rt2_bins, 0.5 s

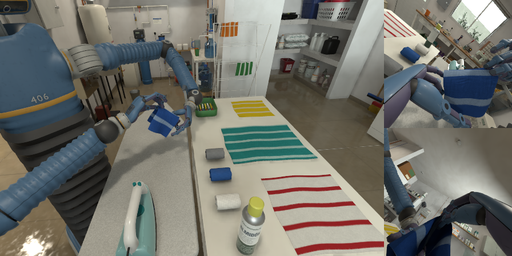R 443 328 1152, 19 91 -38, 8 37 93, 1, tips 17 32 144, 23 49 142, 6 48 141, -10 80 137. L 444 354 1051, -34 -92 -19, -93 30 21, 76, tips 15 21 141, 15 -104 142, 6 -34 81, -9 -31 70. Camera 1014 -113 1514, -55 62 -55, 76 65 -3

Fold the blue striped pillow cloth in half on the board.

0 131 127 126 128 128 128 254 128 128 128 128 128 128 128 128 128 128 128 128 128 128 128 128 128 128 89 128 128 128 128 128 128 128 128 128 128 128 128
